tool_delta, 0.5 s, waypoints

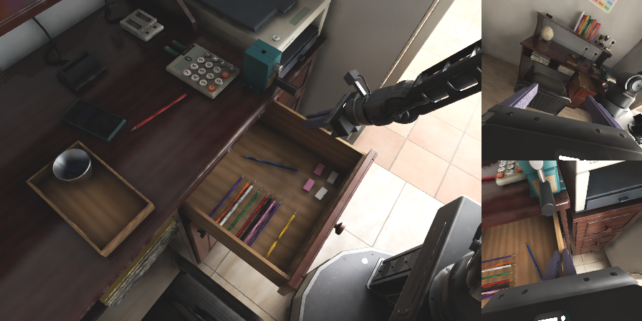R 217 680 486, -49 79 36, 59 0 81, 8. L 323 361 -448, -65 42 63, 60 -23 77, 110. Camera 792, 4 88 47, 100 -5 0

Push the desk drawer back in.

R527500521501501500520 L500500500
